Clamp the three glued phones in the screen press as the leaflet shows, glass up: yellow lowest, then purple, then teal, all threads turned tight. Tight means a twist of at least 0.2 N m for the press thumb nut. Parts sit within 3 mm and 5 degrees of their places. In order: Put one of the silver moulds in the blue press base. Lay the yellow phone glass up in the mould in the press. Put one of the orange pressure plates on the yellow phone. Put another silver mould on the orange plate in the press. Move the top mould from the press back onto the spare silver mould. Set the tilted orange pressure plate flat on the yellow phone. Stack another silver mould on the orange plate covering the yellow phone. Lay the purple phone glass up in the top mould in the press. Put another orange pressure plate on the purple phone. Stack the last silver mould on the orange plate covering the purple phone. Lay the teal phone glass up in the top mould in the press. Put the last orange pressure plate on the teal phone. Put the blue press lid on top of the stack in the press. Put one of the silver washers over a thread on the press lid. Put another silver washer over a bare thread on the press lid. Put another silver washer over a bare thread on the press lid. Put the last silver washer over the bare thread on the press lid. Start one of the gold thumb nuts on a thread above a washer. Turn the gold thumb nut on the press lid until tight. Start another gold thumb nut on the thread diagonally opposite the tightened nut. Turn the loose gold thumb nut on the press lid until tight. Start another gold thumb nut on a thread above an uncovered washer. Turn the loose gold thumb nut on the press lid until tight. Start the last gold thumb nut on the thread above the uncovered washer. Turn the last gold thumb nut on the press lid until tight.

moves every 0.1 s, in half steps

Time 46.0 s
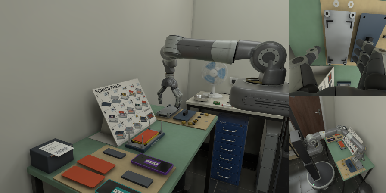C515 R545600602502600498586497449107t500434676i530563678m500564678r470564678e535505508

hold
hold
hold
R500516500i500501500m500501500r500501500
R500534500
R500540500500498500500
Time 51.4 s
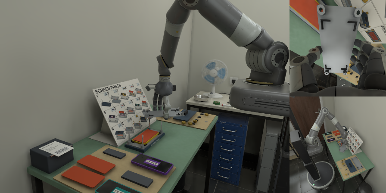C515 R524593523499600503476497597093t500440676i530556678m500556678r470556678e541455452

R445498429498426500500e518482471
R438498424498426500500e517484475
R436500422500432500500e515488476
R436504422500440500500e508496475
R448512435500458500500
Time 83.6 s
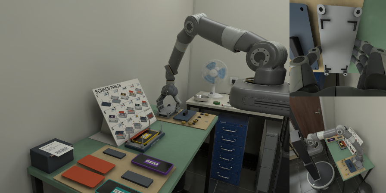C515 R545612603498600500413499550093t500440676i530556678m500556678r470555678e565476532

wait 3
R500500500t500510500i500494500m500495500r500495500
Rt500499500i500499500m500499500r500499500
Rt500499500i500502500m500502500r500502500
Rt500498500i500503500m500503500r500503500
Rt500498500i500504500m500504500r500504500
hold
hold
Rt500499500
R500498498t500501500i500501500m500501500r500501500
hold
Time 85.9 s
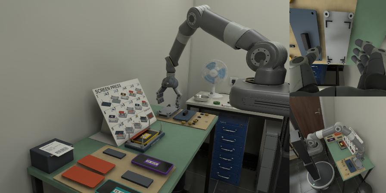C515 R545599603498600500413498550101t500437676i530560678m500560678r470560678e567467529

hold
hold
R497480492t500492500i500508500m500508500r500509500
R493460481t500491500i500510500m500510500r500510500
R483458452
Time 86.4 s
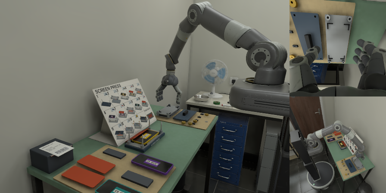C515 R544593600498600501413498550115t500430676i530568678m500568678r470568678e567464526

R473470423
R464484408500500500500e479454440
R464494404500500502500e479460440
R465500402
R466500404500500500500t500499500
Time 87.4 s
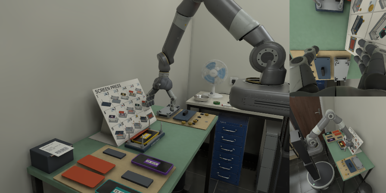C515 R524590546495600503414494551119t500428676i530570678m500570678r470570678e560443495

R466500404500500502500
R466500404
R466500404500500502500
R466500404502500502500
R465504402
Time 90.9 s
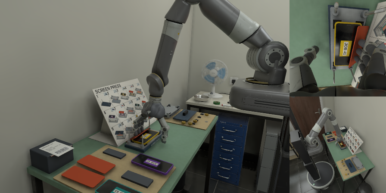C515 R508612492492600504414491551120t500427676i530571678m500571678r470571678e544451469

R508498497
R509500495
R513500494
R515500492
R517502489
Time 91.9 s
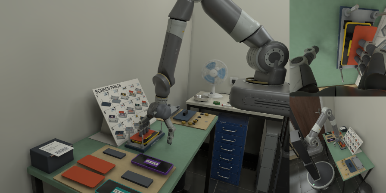C515 R515611489492600505414490551120t500427676i530571678m500571678r470571678e547448470

Rr500498501
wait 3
Ri500501500m500500501
hold
Rr500497500
hold
Rm500500499
R500504500
R504504497
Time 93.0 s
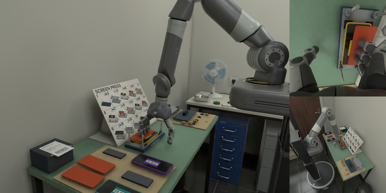C515 R515611489491600505414490551120t500427676i530571678m500570678r470570678e547448470

R507504495
R511502492
R515502490m500500501
R515502490
R513502492
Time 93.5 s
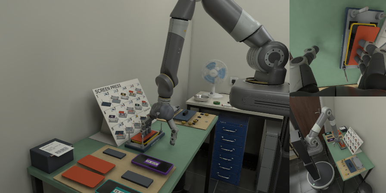C515 R518611486492600505414490551121t500427676i530571678m500572678r470571678e548447470

R511502494
R507502495m500498500
hold
Rm500497500
hold
Rr500498501
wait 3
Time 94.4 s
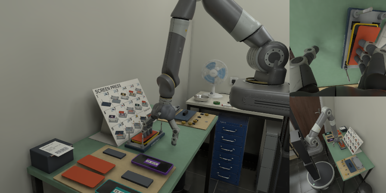C515 R520611486492600505414490551120t500427676i530571678m500570678r470571678e548447470

R502504500502500498500
hold
R502504498
R502504500
R506504499500498498500i500499501
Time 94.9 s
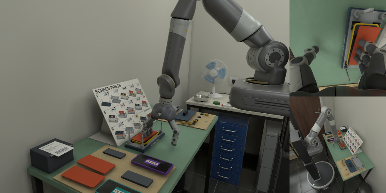C515 R520611485492599506414490551120t500427676i530571678m500570678r470570678e548447468

R508504497m500499501
R508504497499498496500i500498501r500498500
R508504499497498496500
R508504497498498498500i500496501
Ri500496500
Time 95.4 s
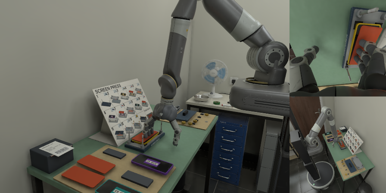C515 R521611485491599506414489549121t500427676i530573678m500571678r470570678e548446470

Ri500496500
Ri500496500m500498500
hold
R502504500499498496500r500500499
Rm500498500r500501500
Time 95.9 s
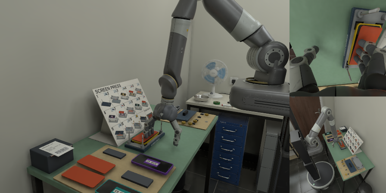C515 R522611485492599506413490549120t500427676i530571678m500571678r470569678e548446469

hold
hold
R500498500t500508500i500490501m500491500r500490500
R500490500t500512500i500487500m500488500r500488500
R496476503i500487500m500488500r500488500
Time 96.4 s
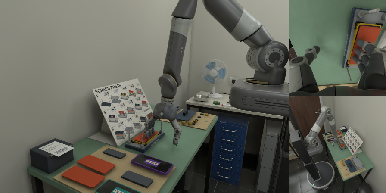C515 R522610485492600506413491548107t500433676i530563678m500563678r470563678e549446468

R491466505498502498500t500507500i500488500m500488500r500489500
R478470513497502496500t500505500i500495500m500495500r500495500
R463478524497502494500t500505500i500495500m500495500r500495500
R455488525495502495500t500508500
R453492527495502497500t500503500i500495500m500495500r500495500
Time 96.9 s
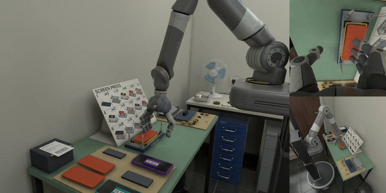C515 R514603489496600503414495550088t500442676i530552678m500553678r470553678e550444463

R454494529497502496500i500499500m500499500r500499500
R453496527497500496500t500501500i500499500m500499500r500499500
R459496522497500496500t500510499i500496500m500496500r500496500e483520496
R468498519t500503500i500501500m500501500r500501500
R483504509
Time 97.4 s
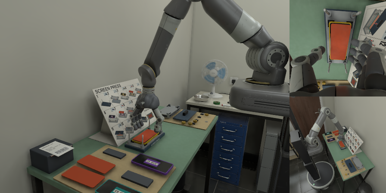C515 R503602495499600501414499551078t500448676i530549678m500549678r470549678e545449463

R496514503t500498500
R500518502
R500520500
R500520498
R500518500
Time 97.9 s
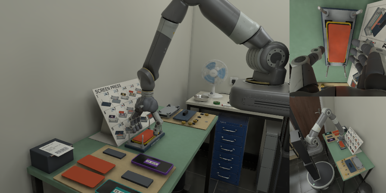C515 R502606496499600501414499551081t500447676i530551678m500551678r470551678e543453465

R500514502
R500512500
R500510500
R500508500
hold
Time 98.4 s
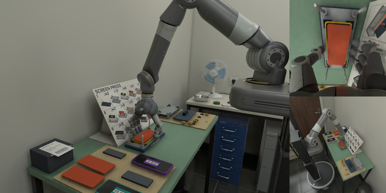C515 R502610496499600501414499551082t500447676i530551678m500551678r470551678e541455466

hold
hold
Rt500505500i500495500m500495500r500495500
hold
Rt500505500i500495500m500495500r500495500
Rt500505500i500495500m500495500r500495500
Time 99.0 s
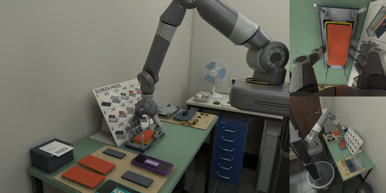C515 R502610496499600501414499551072t500451676i530546678m500547678r470547678e541455466

Rt500505500i500495500m500495500r500495500
Rt500505500i500495500m500495500r500495500
Rt500505500i500495500m500495500r500495500
Rt500505500i500495500m500495500r500495500
Rt500505500i500495500m500495500r500495500
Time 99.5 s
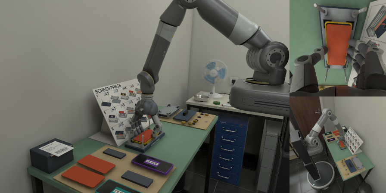C515 R502610496499600501414499551060t500457676i530540678m500540678r470539678e541455466

Rt500501500i500495500m500495500r500495500
Ri500501500m500499500r500495500
Rt500503500i500499500r500499500
Rt500506499m500499500
hold
Ri500498500r500499500
Ri500497499m500497499r500498499
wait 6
Rt500502500i500501501m500501501r500501501
Rt500492501i500511501m500511501r500511501
Rt500481501i500520501m500520501r500520501
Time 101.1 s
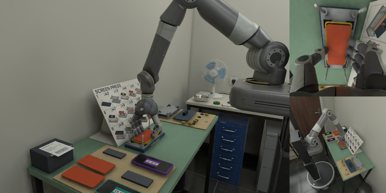C515 R502610496499600501414499551058t500459676i530539678m500539678r470539678e541455466

Rt500477500i500523500m500523500r500523500
hold
hold
hold
hold
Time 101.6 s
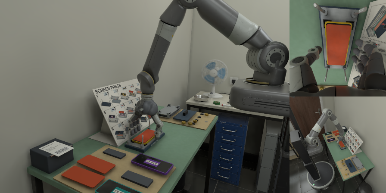C515 R502610496499600501414499551102t500436676i530562678m500562678r470562678e541455466

hold
R500498500
R500484500
R500464500
R503442506
R507424517
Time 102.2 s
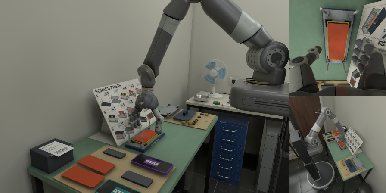C515 R502603496499600501414498551103t500436676i530562678m500562678r470562678e545449464

R516426538
R528446567
R535472586
R536490594
R536498594e506504552
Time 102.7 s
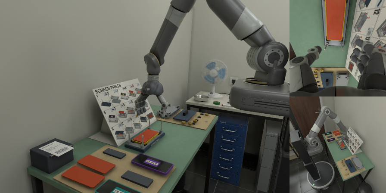C515 R511590517499600501414498551103t500436676i530562678m500562678r470562678e553442473

R538500593e506506552
R538500593e508508555
R538500595e510508557
R538500595e510510557
R538500593e512512555
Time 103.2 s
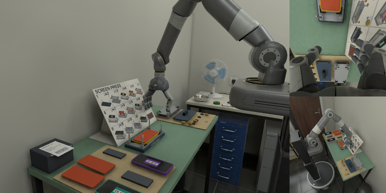C515 R521590544499600501414499551103t500436676i530562678m500562678r470562678e556444489

R538500593e512514555
R538500595500500502500e514516555
R538500595
R538500593
R536500594502500500500
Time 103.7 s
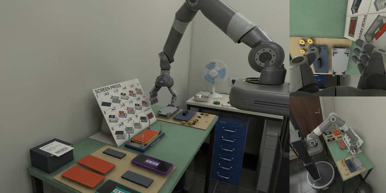C515 R532590570498600500414498550103t500436676i530562678m500562678r470562678e560450505

R538502593
R538506593
R538510593
R535520588
R532532580
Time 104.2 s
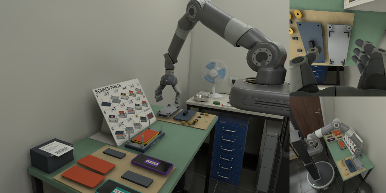C515 R542594596499600500414499550103t500436676i530562678m500562678r470562678e564460521

R523540561
R513540534
R506530511502500502500
hold
hold
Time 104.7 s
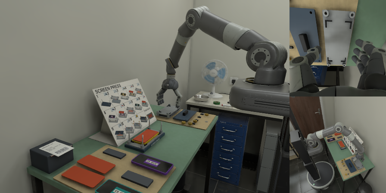C515 R545601603498600501414498550103t500436676i530562678m500562678r470562678e566469529

R500500500
hold
hold
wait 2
R498512500
R498526500
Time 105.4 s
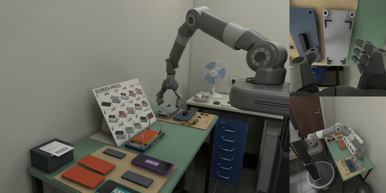C515 R545602603498600501414498550103t500436676i530562678m500562678r470562678e566469529

R500532500
R500530500
R500526500
R500522500
R500516500
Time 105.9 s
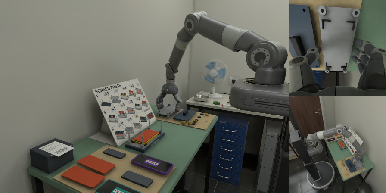C515 R545610603498600501414498550103t500436676i530562678m500562678r470562678e565474531

R502514498
R502510498
R500506500
hold
hold
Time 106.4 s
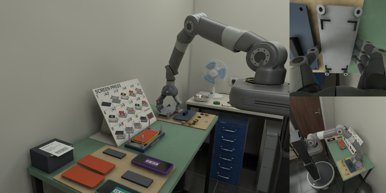C515 R545613603498600501414498550103t500436676i530562678m500562678r470562678e565476532

hold
R500500500t500507500i500492500m500492500r500492500
Ri500489500m500489500r500489500
Ri500490500
Rt500502500i500500499m500500499r500500499
Rt500510500i500498500m500498500r500498500
Rt500518500i500495500m500495500r500495500
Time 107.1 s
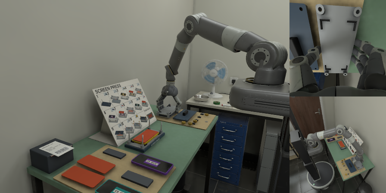C515 R545613603498600501414498550095t500438676i530556678m500556678r470557678e565476532

R500498500t500520499i500492500m500492500r500492500
R500496500t500520499i500489500m500489500r500489500
R500494500i500488500m500488500r500488500
R500492500
R500488500e495494493
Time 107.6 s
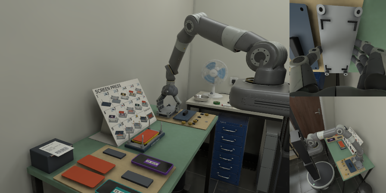C515 R545612603498600501414498550093t500441676i530556678m500556678r470556678e565475532

R500482500
R500472498
R500458500
R497444492
R490434475
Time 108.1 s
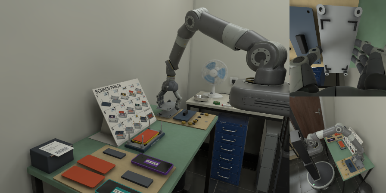C515 R545603602498600501414497550093t500441676i530556678m500556678r470556678e565469528

R481438450
R471454423
R462476405
R459490401
R459496401
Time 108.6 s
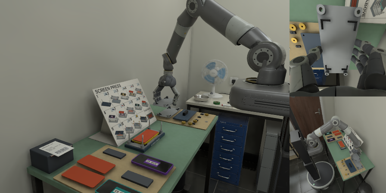C515 R536593581498600502414497550093t500441676i530556678m500556678r470556678e562454513

R461498401e475472439
R461498399
R461498399
R461498399
R461500399
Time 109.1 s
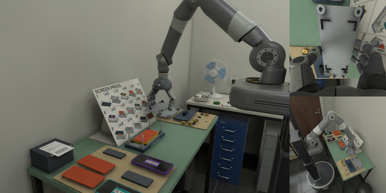C515 R525592553498600502414497551093t500441676i530556678m500556678r470556678e557447496

R459498401
R459498399
R461498401
R461500401
R459498401e486496431
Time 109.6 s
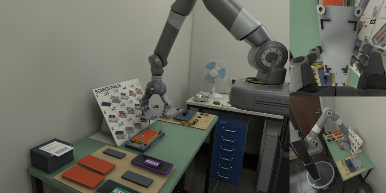C515 R514592525498600502414497550093t500441676i530556678m500556678r470556678e553443480

R461498399
R461500401
R464506406
R471514423
R481524450
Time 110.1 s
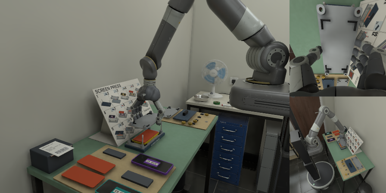C515 R504594500498600501414498550093t500441676i530556678m500556678r470556678e550444463

R491524477
R497512494498502500500
hold
hold
hold
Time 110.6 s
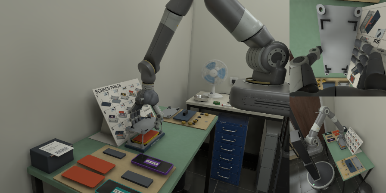C515 R502598496498600501414498551093t500441676i530556678m500556678r470556678e548446462

hold
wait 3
R500502500
R500504502
R500508502
R500508500
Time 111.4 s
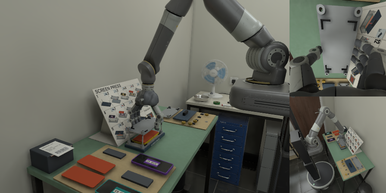C515 R502599496498600501414498551093t500441676i530556678m500556678r470556678e547447463

R500508500
R500508500
R500510502
R500510502
R502510500
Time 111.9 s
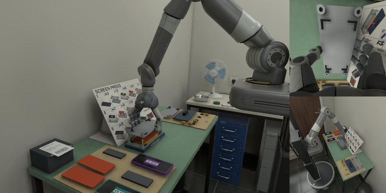C515 R502602496498600501414498551093t500441676i530556678m500556678r470556678e545449464

R502510500
R500508500
R500508500
R500508500
R500510500
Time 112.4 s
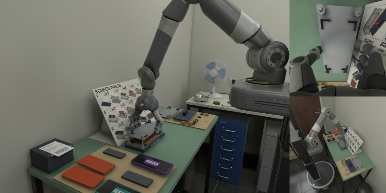C515 R502605496498600501414498551093t500441676i530556678m500556678r470556678e544451465

R500510500
R500510500
R500508500
R500508500
R500508500
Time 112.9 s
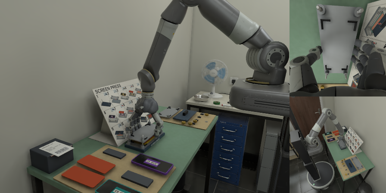C515 R502608496498600501414498551093t500441676i530556678m500556678r470556678e542453466

R502510500
R502510500
R500510500
R500508500
R500508500
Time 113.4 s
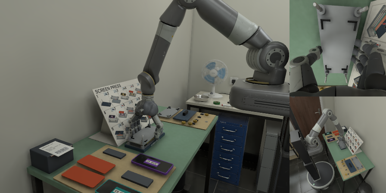C515 R502611496498600501414498551093t500441676i530556678m500556678r470556678e541455467

hold
R500500500
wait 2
R500500500t500513500i500493500m500493500r500493500
Rt500503500i500498500m500498500r500498500
Rt500499500i500501500m500501500r500501500
Rt500498500i500503500m500503500r500503500
Rt500497500i500504500m500504500r500504500
Rt500496500i500505500m500505500r500505500
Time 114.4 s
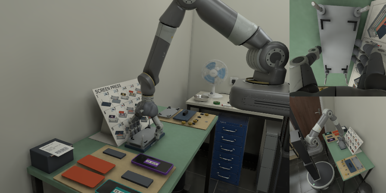C515 R502612496498600501414498551097t500438676i530558678m500558678r470558678e540456467

Rr500503500
Rt500498500m500502500r500502500
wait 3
R500498502
R500490502
R500470500
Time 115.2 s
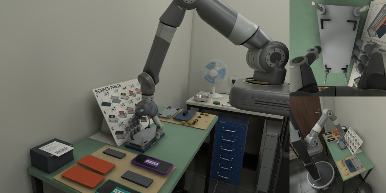C515 R502611496498600501414498551104t500435676i530562678m500562678r470562678e541455467

R501448496502498500500
R503426490502490500500
R502418475500476500500
R504432445500454498500
R508456418500434498500e539462466
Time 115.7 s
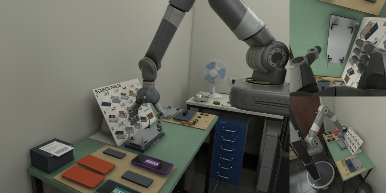C515 R503593490497600501406497533104t500435676i530562678m500562678r470562678e552442461

R506480404500422498500
R508494402500416498500
R508500404500414498500
R508502404500414498500
R508502402500418500500
